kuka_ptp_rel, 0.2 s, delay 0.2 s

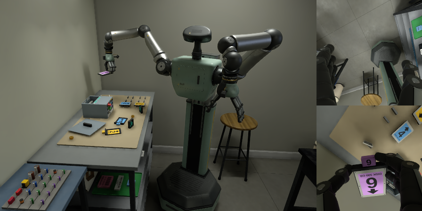R joints 20 141 -64 81 -63 52 -22, 116 -772 294, 2 -1 -100, 20 98 0, 65, tips 0 -41 144, 23 19 144, 0 42 147, -23 40 147. L joints -24 142 34 100 -79 45 -139, 496 339 331, 0 0 -100, 0 -100 0, 126, tips 0 76 145, 23 -74 147, 0 -74 147, -23 -74 147. Torso joints 691. Base. Camera 1375 551 718, -77 -50 -39, -55 84 2

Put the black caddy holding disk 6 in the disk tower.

R: PTP_REL {A1 6.03, A2 1.29, A3 5.68, A4 10.94, A5 -3.19, A6 -4.40, A7 17.63}
R: GRIP(50.6)
